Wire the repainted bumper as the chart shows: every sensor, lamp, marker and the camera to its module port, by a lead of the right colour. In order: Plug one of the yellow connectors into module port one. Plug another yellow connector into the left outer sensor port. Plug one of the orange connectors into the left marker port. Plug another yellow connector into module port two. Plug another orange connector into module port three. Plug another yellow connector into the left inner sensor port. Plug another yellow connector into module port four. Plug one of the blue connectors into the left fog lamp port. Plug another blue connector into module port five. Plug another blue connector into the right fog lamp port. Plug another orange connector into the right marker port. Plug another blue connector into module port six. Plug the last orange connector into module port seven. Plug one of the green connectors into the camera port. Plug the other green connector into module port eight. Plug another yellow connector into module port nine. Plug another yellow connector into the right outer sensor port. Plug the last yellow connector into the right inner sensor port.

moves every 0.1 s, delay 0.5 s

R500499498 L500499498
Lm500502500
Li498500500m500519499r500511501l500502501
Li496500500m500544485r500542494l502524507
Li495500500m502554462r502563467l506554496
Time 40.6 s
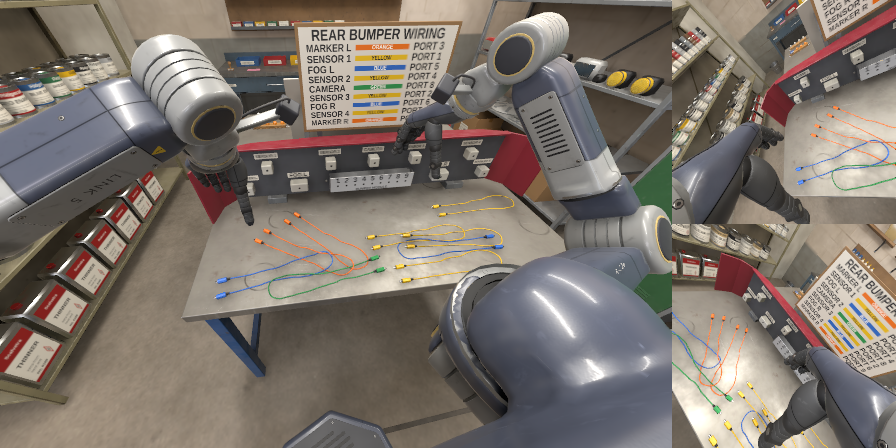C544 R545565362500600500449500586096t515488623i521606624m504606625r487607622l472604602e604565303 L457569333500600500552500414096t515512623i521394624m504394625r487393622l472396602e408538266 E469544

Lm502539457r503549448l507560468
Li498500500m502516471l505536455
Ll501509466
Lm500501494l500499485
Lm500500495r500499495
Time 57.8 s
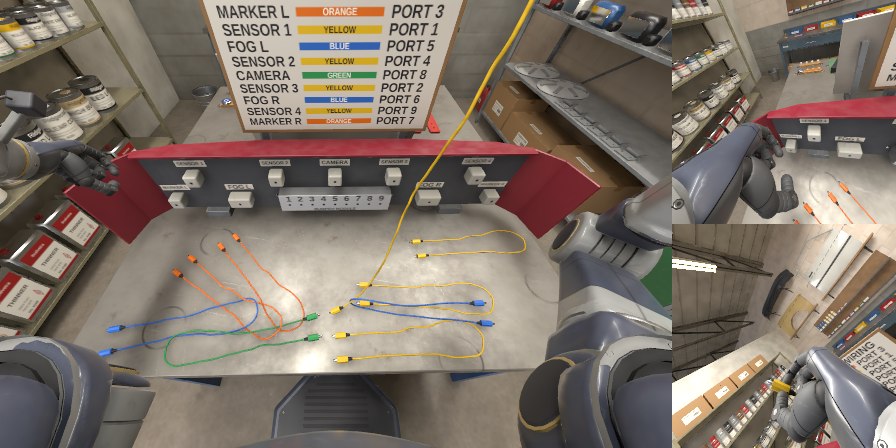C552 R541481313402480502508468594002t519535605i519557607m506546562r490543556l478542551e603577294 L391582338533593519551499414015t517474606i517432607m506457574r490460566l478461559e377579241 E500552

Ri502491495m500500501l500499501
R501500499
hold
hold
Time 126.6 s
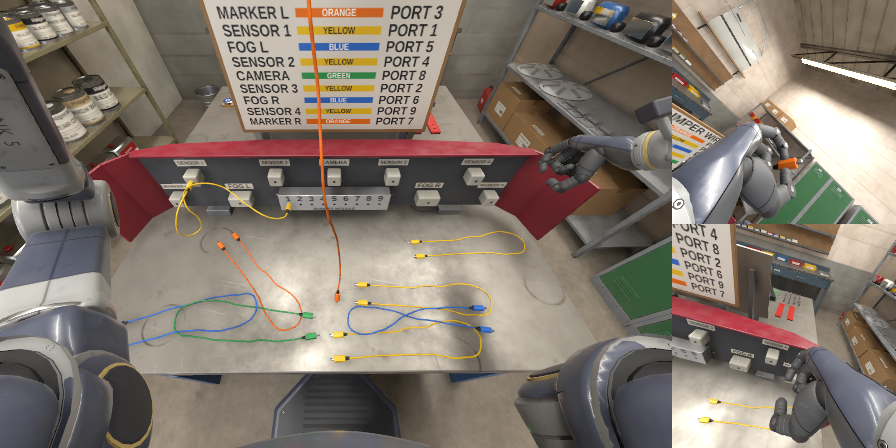C552 R611584342463593506516500599015t517526606i517568607m506543574r490541565l479540559e623586253 L492477317597479487493530405002t518466606i524443608m506455562r490457555l478458550e406566301 E500552

L468533510490488517500t502483490i503517489
L484517504495494509500t502481489i504518488
Lt502482490i504517489
Lt501485492i503515491m500500499
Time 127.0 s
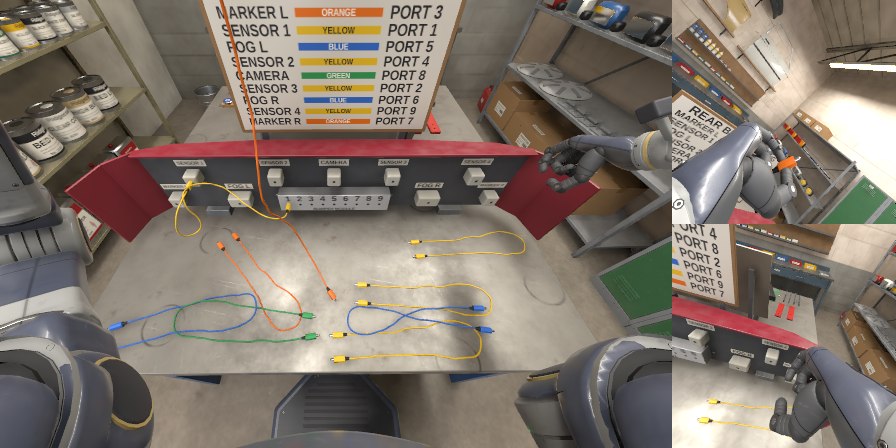C552 R611584342463593506516500599015t517526606i517568607m506543574r490541565l479540559e623586253 L475491330599496512512522403002t519466606i519443607m506455562r490457555l478458550e395571290 E500552

Lt501489495i502511494
Lt501492496i502508495
hold
L498498499i502509495
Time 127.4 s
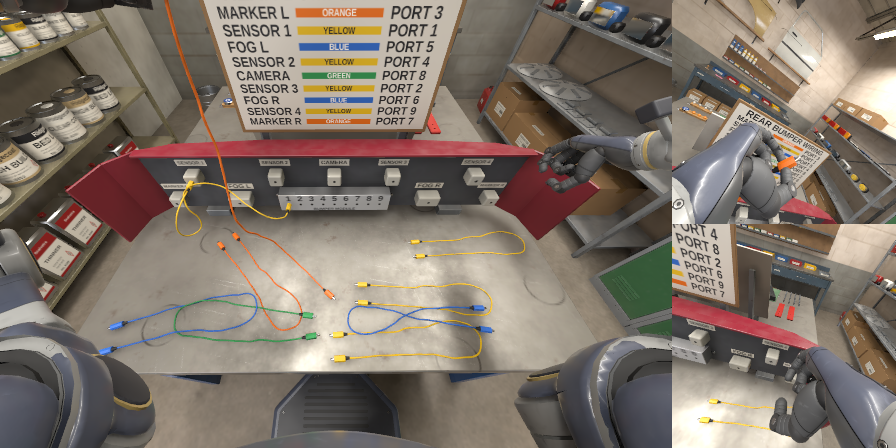C552 R611584342463593506516500599015t517526606i517568607m506543574r490541565l479540559e623586253 L462506335594520527524513404002t519466606i519443607m506455563r490457555l478458550e387569281 E500552

hold
hold
L499500498
hold
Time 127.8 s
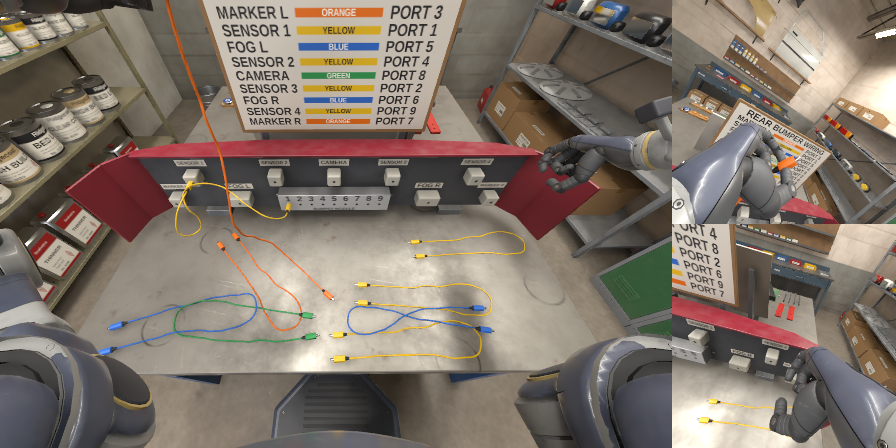C552 R611584342463593506516500599015t517526606i517568607m506543574r490541565l479540559e623586253 L462506335594521527524513404002t519466606i518443608m506455562r490457555l478458550e387569280 E500552

hold
L483517503495494508500
L466535507490487515500
L458542505489485516500t500491496i501510494m500500501
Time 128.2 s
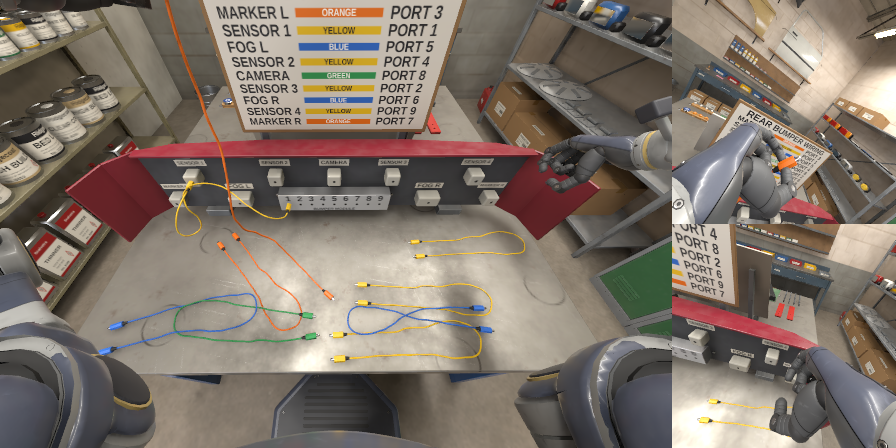C552 R611584342463593506516500599015t517526606i517568607m506543574r490541565l479540559e623586253 L462505336594521527524514404002t519466606i519442608m506455562r490457555l478458550e387569280 E500552

L458543500490486514500t500489495i502512493e489507474
L458543496490487513500t501487493i503514492
L458543493489486511500t501485492i503515491
L458543492489486511500t502483491i503517489
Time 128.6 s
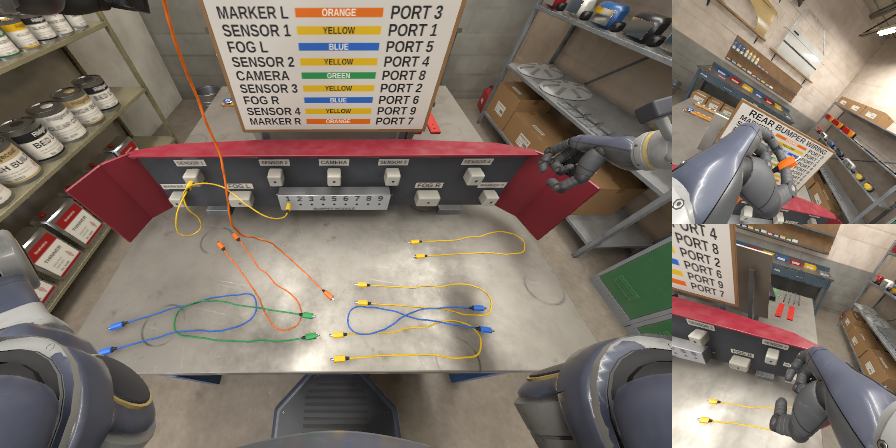C552 R611584342463593506516500599015t517526606i517568607m506543574r490541565l479540559e623586253 L459509336592526529527512405002t519466606i519442608m506455562r490457555l478458550e385568278 E500552

L458543492490486511500t502481489i504518487
L457543492489486509500
L457543493488486507500i504518488
L457543495487486505500e500512480
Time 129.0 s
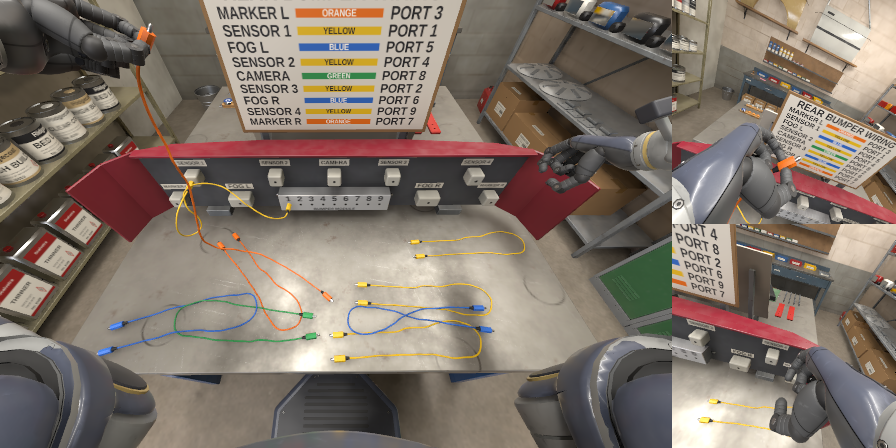C552 R611584342463593506516500599015t517526606i517568607m506543574r490541565l479540559e623586253 L443526338578547541543506410002t519466606i519443608m506455563r490457555l478458550e380571266 E500552

L457543495486485503500e501511484
L457543496486484502500
L457543496486484501500
L460545497486484500500
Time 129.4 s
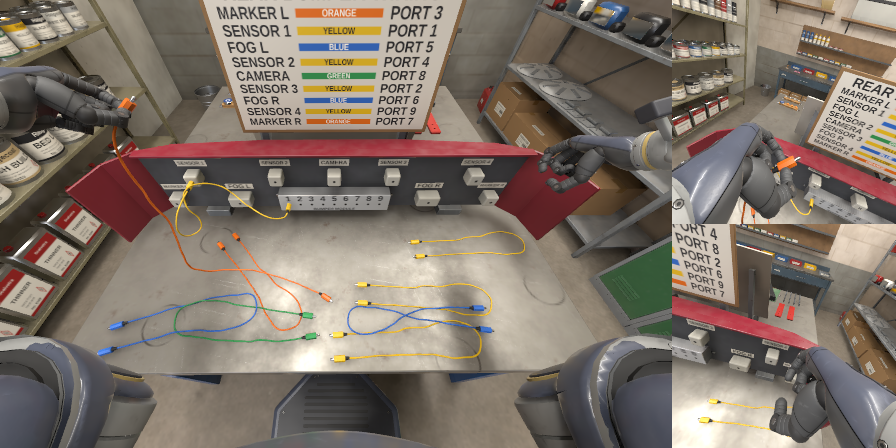C552 R611584342463593506516500599015t517526606i517568607m506543574r490541565l479540559e623586253 L421549335558567546563499422002t519466606i519443607m506455563r490457555l478458550e377576252 E500552

L464546500487484499500
L472548504489485496500e505512502
L479549508491485494500e507518507
L486551511493486493500
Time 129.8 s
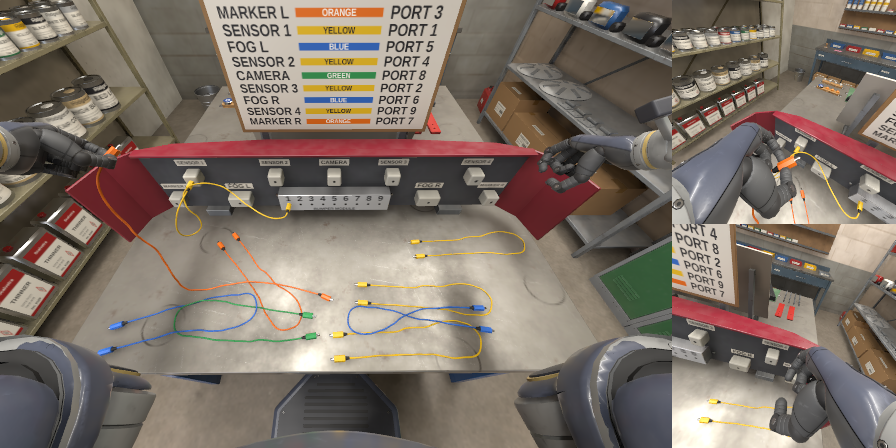C552 R611584342463593506516500599015t517526606i517568607m506543574r490541565l479540559e623586253 L401568333545579543579489439002t519466606i519443607m506455563r490457555l478458550e378581244 E500552

L490553513494486492500
L491553513494486492500
L491553513494486492500
L491551514495486492500
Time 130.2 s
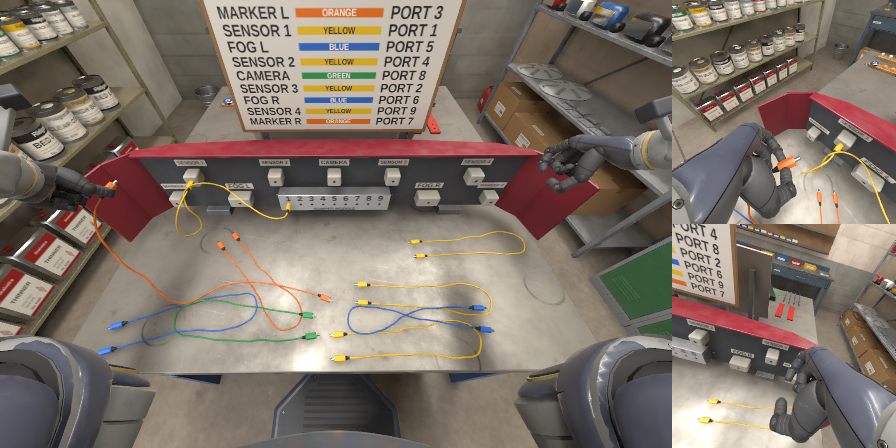C552 R611584342463593506516500599015t517526606i517568607m506543574r490541565l479540559e623586253 L387586333538585537589478460002t519466606i519443607m506455563r490457555l478458550e379585241 E500552

L492547515496488493500e510514517
L494538517497491495500e509510519
L496529518498494496500
L498520519499497498500
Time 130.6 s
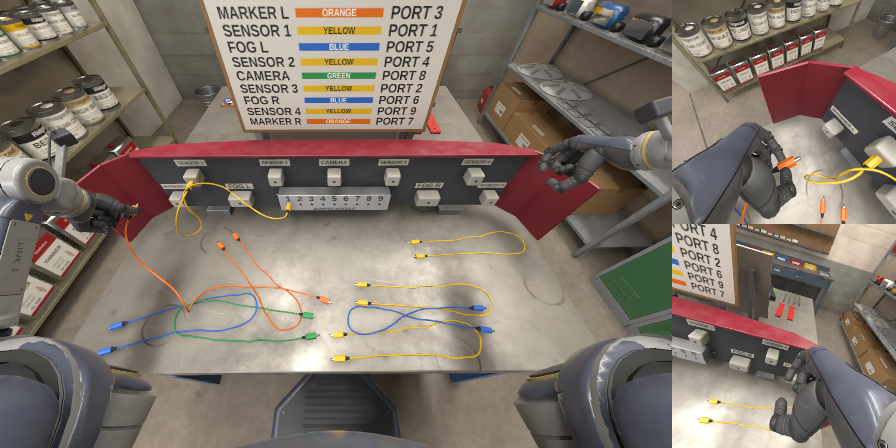C552 R611584342463593506516500599015t517526606i517568607m506543574r490541565l479540559e623586253 L380612339541584536591462485002t519466606i519443607m506455563r490457555l478458550e383593245 E500552

L500513518
L500506513
L500503508t502483491i504517489
Lt501488494i503513492m500500499
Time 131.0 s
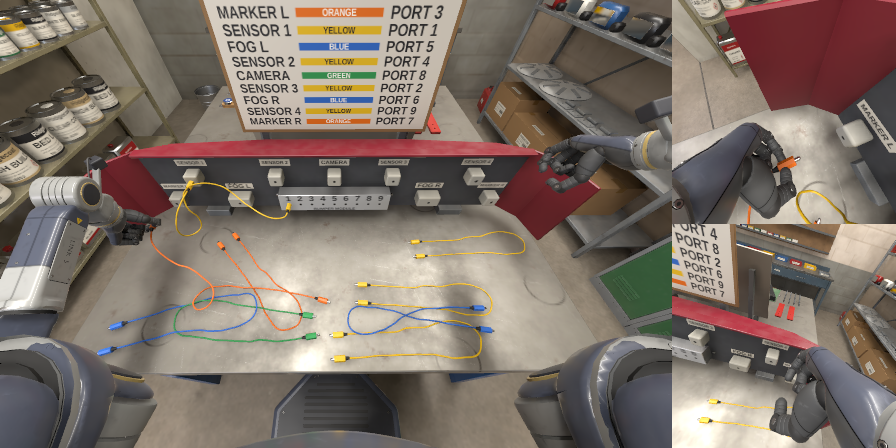C552 R611584342463593506516500599015t517526606i517568607m506543574r490541565l479540559e623586253 L377633346544582538587452504002t519466606i519443607m506455563r490457555l478458550e387598252 E500552

Lt500492496i502509495
Lt500493496
L500499499500499500500
hold
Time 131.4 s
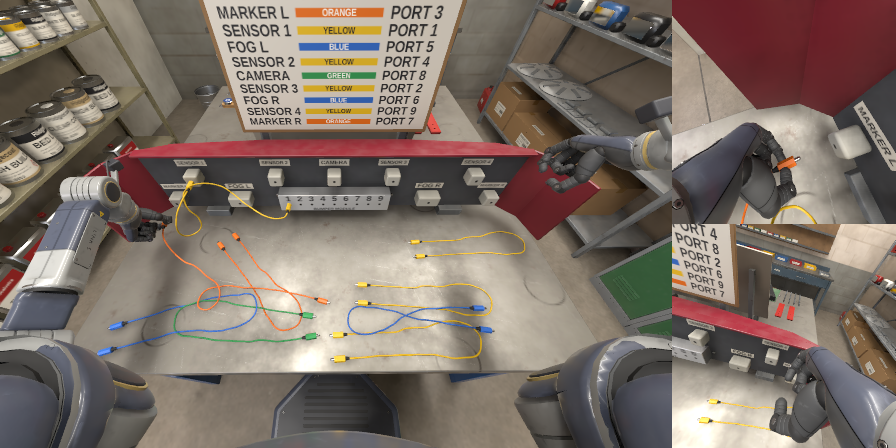C552 R611584342463593506516500599015t517526606i517568607m506543574r490541565l479540559e623586253 L377640354544581538586450507002t519466606i519443607m506455563r490457555l478458550e388598258 E500552

hold
hold
hold
L500500499
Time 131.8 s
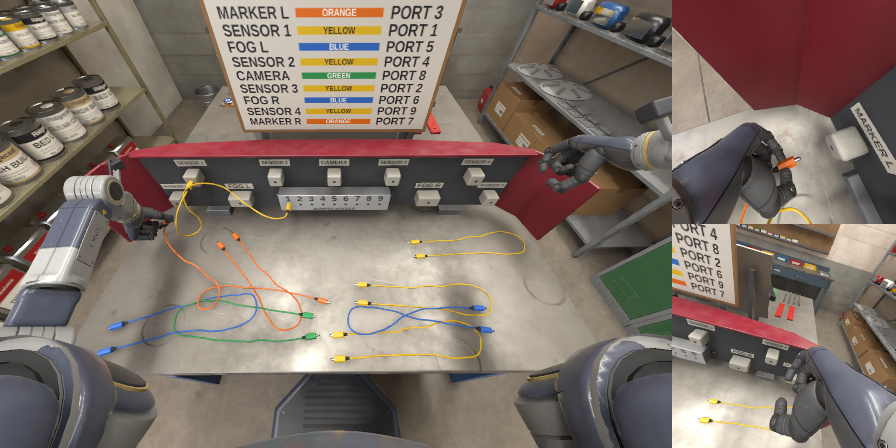C552 R611584342463593506516500599015t517526606i517568607m506543574r490541565l479540559e623586253 L377640355544581538586450507002t519466606i519443608m506455562r490457555l478458550e388598259 E500552

hold
hold
hold
hold
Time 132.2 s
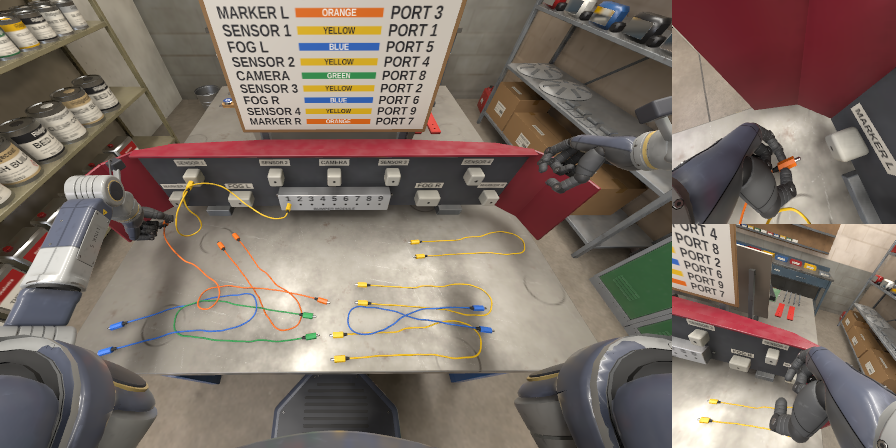C552 R611584342463593506516500599015t517526606i517568607m506543574r490541565l479540559e623586253 L377640355544581538586450507002t519466606i519443608m506455562r490457555l478458550e388598259 E500552

hold
L500499507500503500500
L500500514500505500500
L500500519500505500500
L500500519500505500500
L500499517
L500499512
L500499508
